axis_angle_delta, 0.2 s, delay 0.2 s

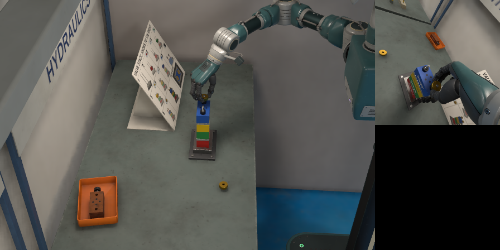R 583 -117 210, 0 0 -100, 79 61 -1, 21, tips 16 27 124, 24 61 125, 6 64 125, -10 40 64, -21 39 58. Base. Camera 525 1407 1334, 6 -77 -64, -100 -7 -1

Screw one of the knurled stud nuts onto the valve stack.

position: -0.1 0.0 0.0; rotation: -0.01 -0.01 -1.00 20.3; gripper: 0.5; thumb: 0.3 3.1 -1.1; index: -0.3 -1.5 -0.6; middle: -0.1 -1.4 -0.6; ring: 0.0 0.0 -0.4; little: 0.1 0.1 -0.4
base: 0.0 0.0 0.0
